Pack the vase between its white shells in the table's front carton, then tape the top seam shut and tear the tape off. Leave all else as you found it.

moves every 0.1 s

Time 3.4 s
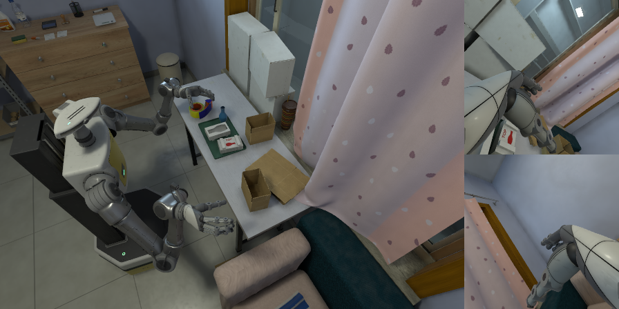C552 R491700346597503522521456413104t509490633i525612635m507613635r489613631e423793334 L456712504555503417417505445104t509510633i525388635m507387635r489387631e373792537

R499499500 L499499500
R499498500 L499498500
R499494500e500496501 L499494500e500496499
R498489500e499491501 L498489500e500491499
R498484500e499486501 L498485500e499486499
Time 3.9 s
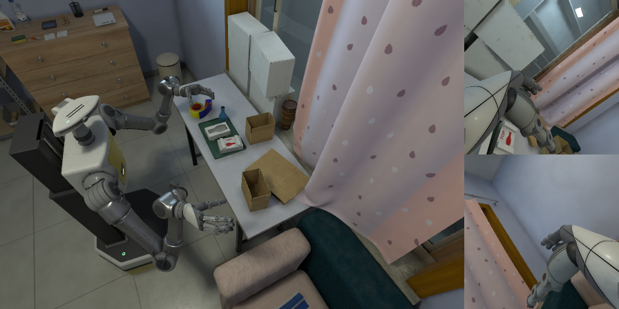C552 R491697346597503522521456413104t509490633i525612635m507613635r489613631e423791334 L456709504555503417417505445104t509510633i525388635m507387635r489387631e374790537

R498481500e499482501 L499481500e499482499
R499476500e501478500 L499477500e501478500
R499473500e505475500 L499473500e503475502
R499474500e505476500 L499474500e503476502
R499477500e502479501 L499477500e501479500
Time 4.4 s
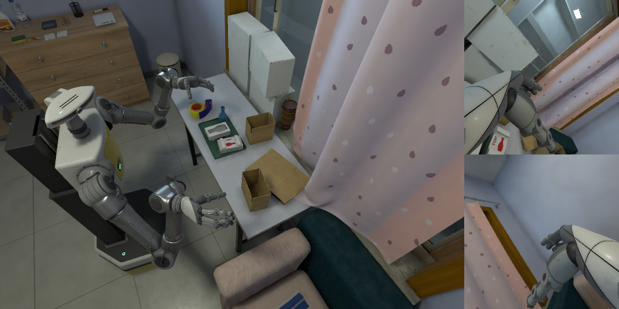C552 R491684346597503522522456413104t509490633i525612635m507613635r489613631e425779334 L456696504555503417417505445104t509510633i525388635m507387635r489387631e375778538

R499477500e501479501 L498478500e500479500
R498477500e501479501 L498477500e500479500
R498479500e499480501 L499479500e500480499
R499479500e499480501 L499479500e500480499
R499477500e500479501 L499478500e500479500
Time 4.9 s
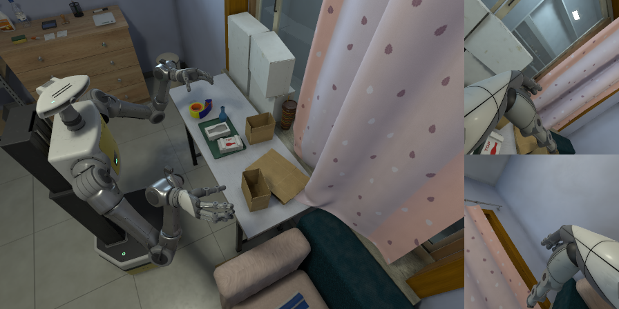C552 R492672346597503522522456413104t509490633i525612635m507613635r489613631e425767334 L456685504555503417417505445104t509510633i525388635m507387635r489387631e375766538

R498478501e499480501 L498478500e499479499
R498478501e499480501 L498478500e499479499
R499477500e500479501 L499478500e500479499
R499477500e501479501 L499477500e501479500
R499479500e499480501 L499479500e500480499
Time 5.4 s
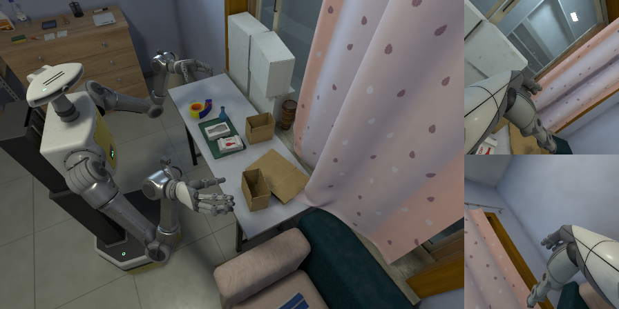C552 R492661346597503522522456413104t509490633i525612635m507613635r489613631e425756334 L456673504555503417417505445104t509510633i525388635m507387635r489387631e375755538

R498478500e500479501 L498478501e500479500
R498477500e501479501 L498478500e500479500
R498478500e500480501 L499478500e500480499
R499479500e499480501 L499479500e500480499
R499479500e499480501 L499479500e500480499
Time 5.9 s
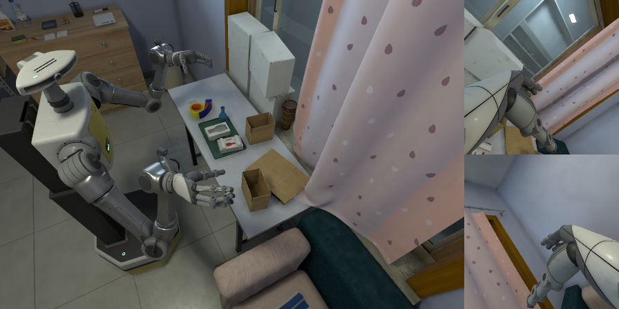C552 R491649346597503522522456413104t509490633i525612635m507613635r489613631e425744334 L456662504555503417417505445104t509510633i525388635m507387635r489387631e374743538

R499478500e500480501 L498479500e500480499
R498478500e500480501 L498478500e500480499
R498479500e499481501 L499479500e500480499
R498482500e496483501 L499482500e498482498
R499486500e495487501 L499487500e497487497
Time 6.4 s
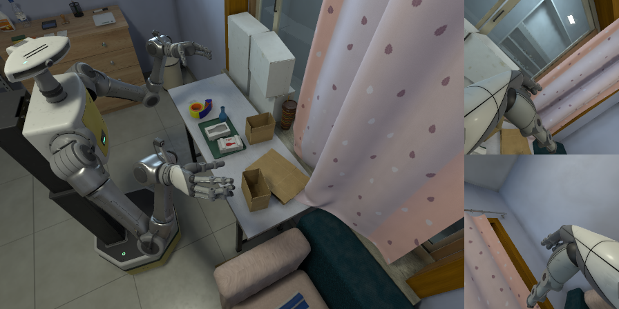C552 R491639346597503522521456413104t509490633i525612635m507613635r489613631e424734334 L456652504555503417417505445104t509510633i525388635m507387635r489387631e374732538

R499491500e497492501 L498491500e498492497
hold
hold
hold
hold
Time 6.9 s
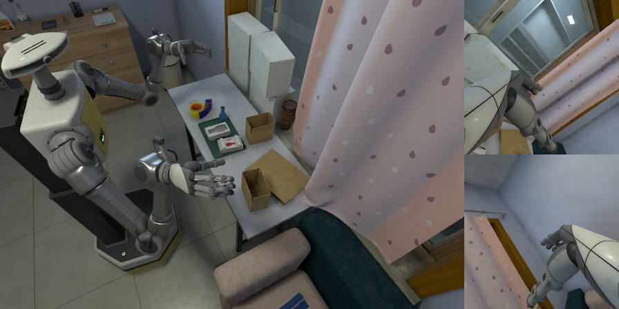C552 R492638346597503522522456413104t509490633i525612635m507613635r489613631e423732334 L456651504555503417417505445104t509510633i525388635m507387635r489387631e373731537

hold
B500501500
B500508502
B501520506
B502532510
B503543513
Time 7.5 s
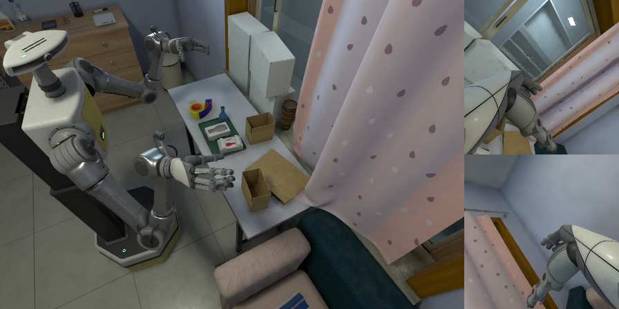C552 R491639354597503524523457413104t509490633i525612635m507613635r489613631e423731343 L453650512557504418418505444104t509510633i525388635m507387635r489387631e369731545

B503553516
B503559517
B503562518
B503563519
B503560518
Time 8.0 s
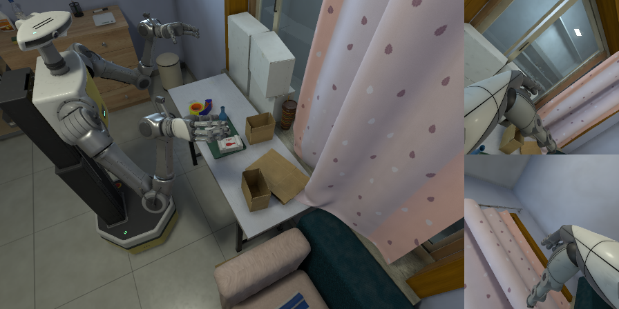C552 R486638392595503530528456414104t509490633i525612635m507613635r489613631e418732379 L439650548561503421421505439104t509510633i525388635m507387635r489387631e352730578

B503554516
B502545514
B502535511
B501523507
hold
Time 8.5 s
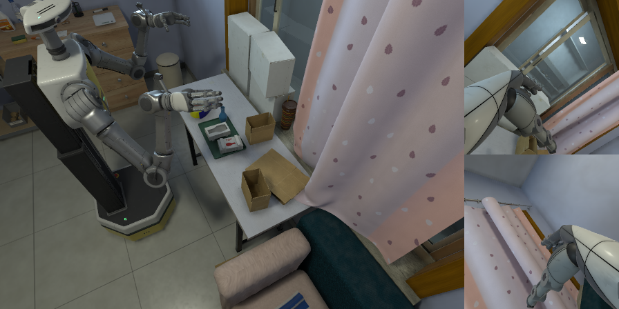C552 R480638425594503534532456416104t509490633i525612635m507613635r489613631e414732405 L425650578565503424424505435104t509510633i525388635m507387635r489387631e339730600

hold
hold
hold
hold
hold
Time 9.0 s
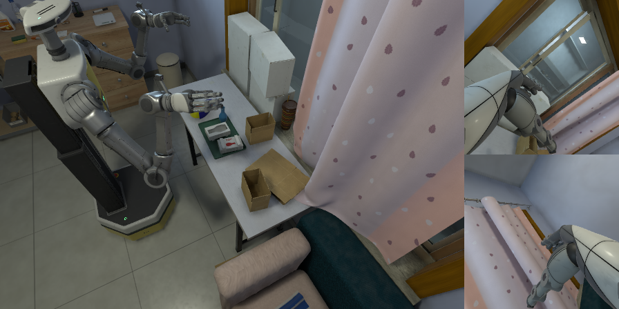C552 R480638425594503535533456416104t509490633i525612635m507613635r489613631e414732405 L425650578565503424424505435104t509510633i525388635m507387635r489387631e338730600

hold
L499499499
hold
hold
hold
Li499500500m500507500r500502500
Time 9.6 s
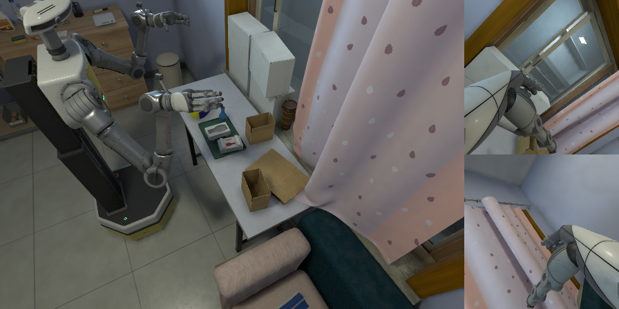C552 R480638425594503535532456416104t509490633i525612635m507613635r489613631e414732405 L425650578565503424424505435104t509510633i525388635m507387635r489387631e338730600

Li496500500m499528494r499521500
Li493500500m499553474r499555485
Li493500500m500553452r500561458
Lm501530459r501541445
Lm501509479r502513460
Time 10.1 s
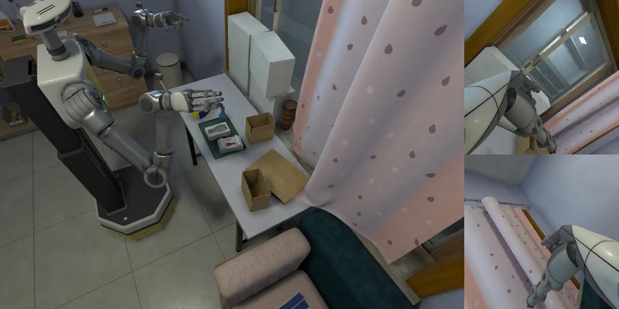C552 R480638425594503535532456416104t509490633i525612635m507613635r489613631e414732405 L425650578565503424424505435074t509510633i517388634m506451590r488455590e338730600

Lm501502492
Lm500501494r500500495
Lr500500498
hold
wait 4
L498499499
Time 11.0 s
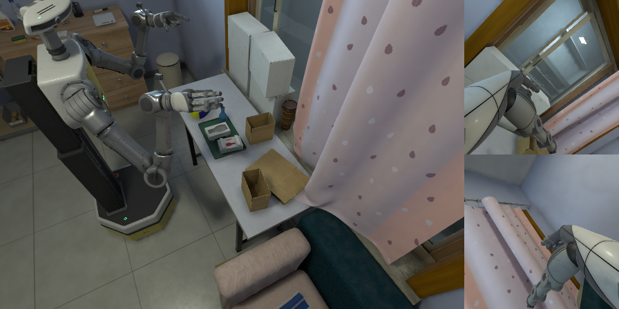C552 R480638425594503535532456416104t509490633i525612635m507613635r489613631e414732405 L425650578565503424424505435073t509510633i516388634m506453580r489457571e338730600

L498497496500502499500
L497494492500504498500e500498503
L495490486500506497500e499495506
L493487481499508496500e500494507
L491484477499511495500e500493509
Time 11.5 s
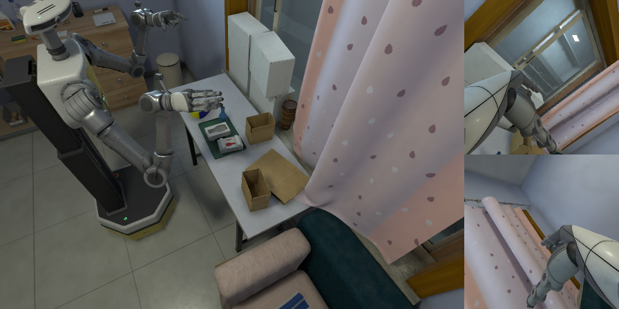C552 R480638425594503535532456416104t509490633i525612635m507613635r489613631e414732405 L424647573560501420420508440074t509510633i516388634m506453580r489457571e338728602

L489482473498514494500e499491511
L486480470496516494500e499489512
L484479469494517494500e499488513
L482477470492519495500e498485515
L481476473490520497500e498483516
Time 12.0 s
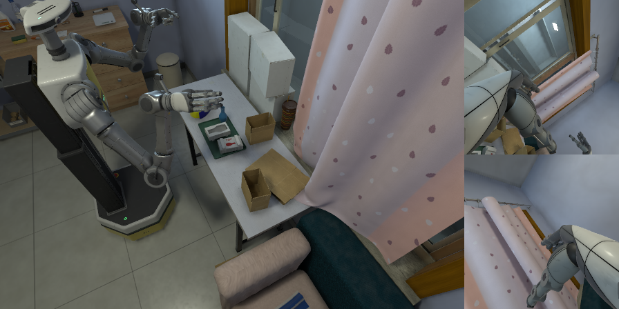C552 R480638425594503535532456416104t509490633i525612635m507613635r489613631e414732405 L416637557536491407408513463074t509510633i516388634m506453580r489457571e338721610

L481474477488520498500e497482516
L482474482485519500500e496481516
L485474489482518503500e495481516
L489474497480517506500e495482515
L493475504478515509500e493483514
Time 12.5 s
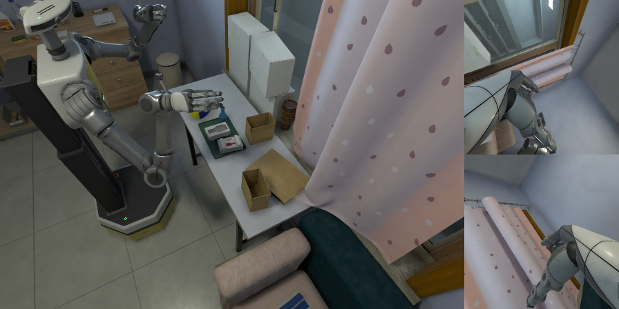C552 R480638425594503535532456416104t509490633i525612635m507613635r489613631e414732405 L406621547501462408400505497074t509510633i516388634m506453580r489457571e335710620

L498478510477512512500e491484513
L505482516476510514500e489486512
L514488522475507517500e487486512
L525497526475504522500e487485512
L535509529475501526500e486484512
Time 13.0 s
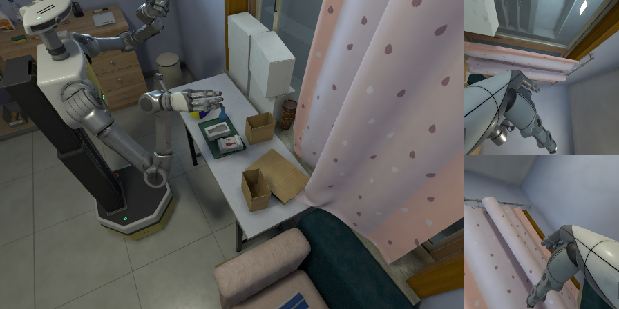C552 R480638425594503535532456416104t509490633i525612635m507613635r489613631e414732405 L410612556501430429403483515074t509510633i516388634m506453580r489457571e328700627

L543522532476498530500
L548540533479495534500
L547555534481492537500e484479511
L543570534484491540500e482479511
L535578530486492541500e486479509
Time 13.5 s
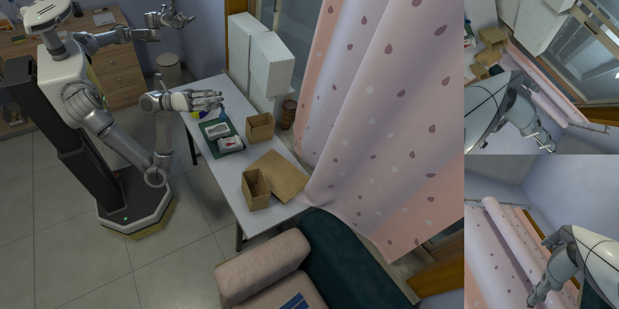C552 R480638425594503535532456416104t509490633i525612635m507613635r489613631e414731405 L436631575551423462425439525074t509510633i516388634m506453580r489457571e320691633

L528576527488492539500e492479508
L524571528489492537500e500479506
L521573534489489539500e505477505
L512582542489486543500e506473505
L496589548491483547500e504468506
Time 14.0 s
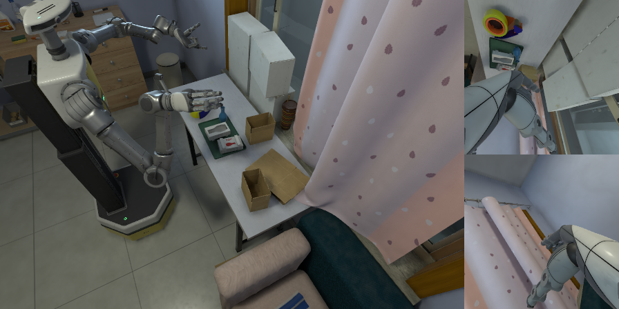C552 R480638425594503534532456416104t509490633i525612635m507613635r489613631e414731405 L453680596597478492482409537074t509510633i516388634m506453580r489457571e318681636

L476587549492482549500
L460577545492483547500
L448564538492484545500e504473502
L440551531492485543500e502472502
L436538524492487540500e503475501
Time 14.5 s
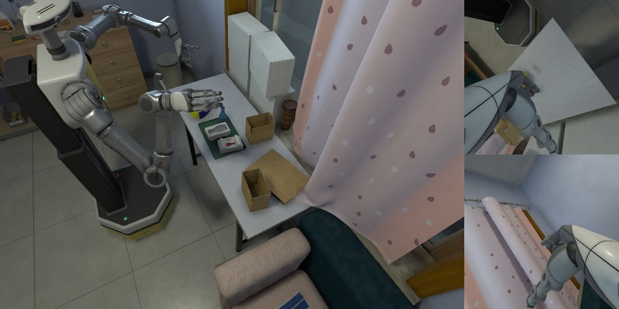C552 R480638425594503534532456416104t509490633i525612635m507613635r489613631e414732405 L430723620580557517541427554074t509510633i516388634m506453580r489457571e317666638

L436526518492488537500e502480501
Re499501501 L439514513491489534500e503482500
L442507507490491531500e501484499
L448500504491493527500e501485499
L455495501491494523500e502488499
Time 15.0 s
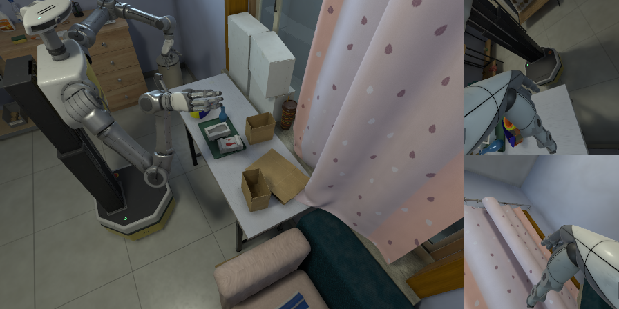C552 R480638425594503535532456416104t509490633i525612635m507613635r489613631e414732405 L396732626532594514561468573074t509510633i516388634m506453580r489457571e314655638

L461492499492495520500e502490499
L468491498493496517500e501492499
L474490498493497514500e501494499
L480491498494497511500
L486493499496498507500
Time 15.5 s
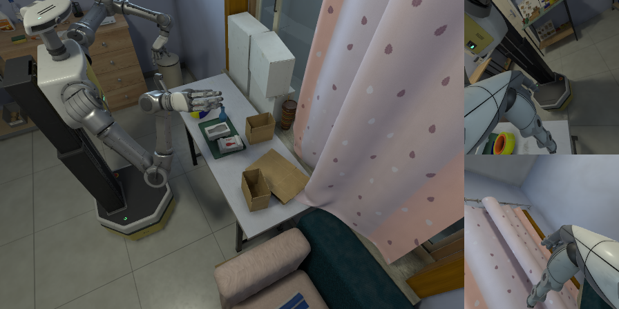C552 R480638425594503535532456416104t509490633i525612635m507613635r489613631e414732405 L378728625504600502560496580074t509510633i516388634m506453580r489457571e312651638

L492496498498499504500
hold
L499499499500500501500
hold
hold
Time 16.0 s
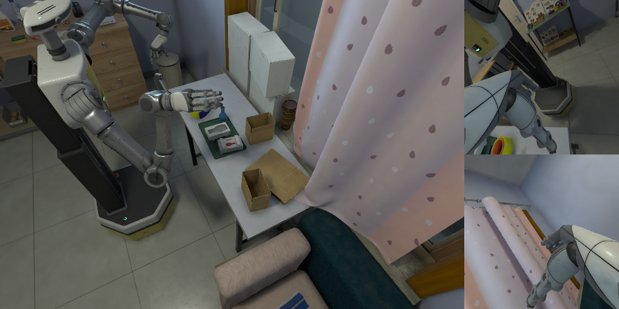C552 R480638425594503535532456416104t509490633i525612635m507613635r489613631e414732405 L375727624500600500560500580074t509510633i516388634m506453580r489457571e312651638

hold
hold
hold
L499498499
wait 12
R499499500
R500495504497500499500
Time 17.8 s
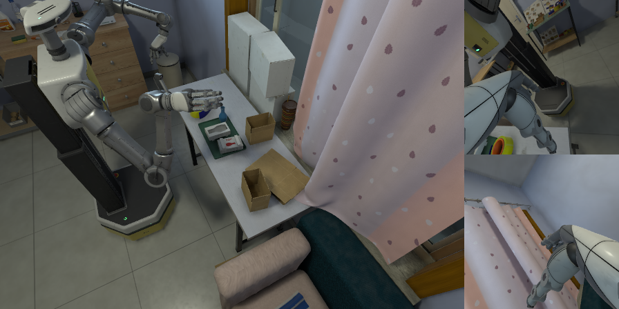C552 R480638425594503535532456416104t509490633i525612635m507613635r489613631e414732405 L375727624500600500560500580074t509510633i516388634m506453580r489457571e312650638

R502486514490500496500e507494504
R505475527482500492500e513490508
R505464542473501488500e521484511
R503455557465503483500e527478512
R498448570457505477500e530472514
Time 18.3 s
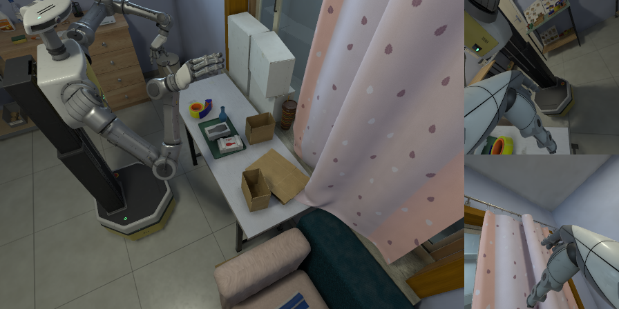C552 R482623443595500531520422440104t509490633i525612635m506613635r489613631e423723409 L375727624500600500560500580074t509510633i516388634m506453580r489457571e312650638

R490445583451509472500e531467515
R481447595446514466500e532460516 L498499499
R472453604442518459500e531455516
R465464609441522452500e529451514
R461479610442524447500e526448513
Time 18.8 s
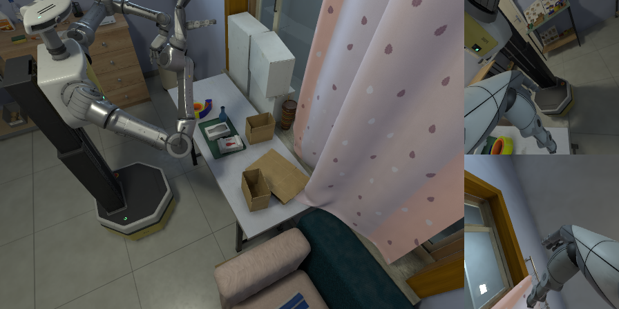C552 R471596495590460517456418538104t509490633i525612635m506613635r489613631e441700418 L375727624500600500560500580074t509510633i516388634m506453580r489457571e312650638

R461497607444525442500e522446512
R465515599446525439500e518446510
R475531587449523439500e513449508
R487541572453519441500e509450508
R499547555457516445500e506455508
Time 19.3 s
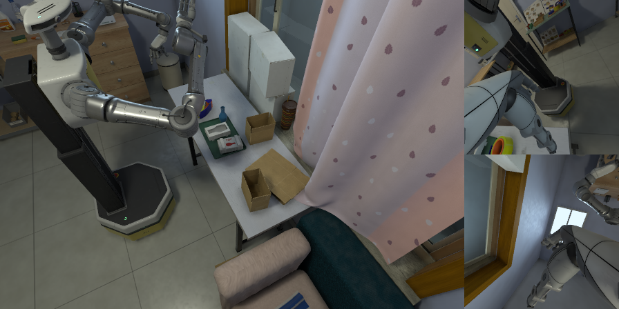C552 R453607550520419556475551583104t509490633i525612635m506613635r489613631e450670423 L375727624500600500560500580074t509510633i516388634m506453580r489457571e312650638

R509548538461513451500e504461506
R518544523466511460500e501465503
R519535512472507469500e500472503
R515524504479505478500
R510514500487503487500
